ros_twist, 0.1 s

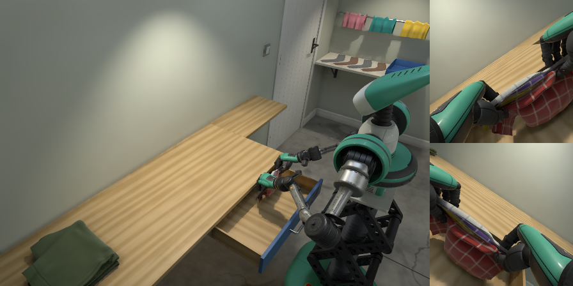R 418 13 865, 29 18 -94, 94 10 31, 1, tips 16 37 124, 20 53 126, 4 52 125, -13 48 122, -27 49 109. L 422 172 862, 32 -18 -93, -93 12 -35, 1, tips 16 -38 126, 23 -53 127, 4 -53 127, -12 -48 122, -27 -49 110. Base. Camera -80 1282 1924, 49 -67 -56, -80 -60 1

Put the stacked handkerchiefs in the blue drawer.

right_twist: {linear: {x: -0.037, y: 0.009, z: -0.050}, angular: {x: 0.00, y: 0.00, z: 0.00}}
right_gripper: {position: 0.000}
right_thumb: {thumb_x: 0.000, thumb_y: 0.000, thumb_z: 0.000}
right_index: {index_x: 0.000, index_y: 0.000, index_z: 0.000}
right_middle: {middle_x: 0.000, middle_y: 0.000, middle_z: 0.000}
right_ring: {ring_x: 0.000, ring_y: 0.000, ring_z: 0.000}
right_little: {little_x: 0.000, little_y: 0.000, little_z: 0.000}
left_twist: {linear: {x: -0.032, y: 0.003, z: -0.039}, angular: {x: 0.04, y: -0.17, z: 0.00}}
left_gripper: {position: 0.000}
left_thumb: {thumb_x: 0.000, thumb_y: 0.000, thumb_z: 0.000}
left_index: {index_x: 0.000, index_y: 0.000, index_z: 0.000}
left_middle: {middle_x: 0.000, middle_y: 0.000, middle_z: 0.000}
left_ring: {ring_x: 0.000, ring_y: 0.000, ring_z: 0.000}
left_little: {little_x: 0.000, little_y: 0.000, little_z: 0.000}
cmd_vel: {linear: {x: 0.000, y: 0.000}, angular: {z: 0.00}}
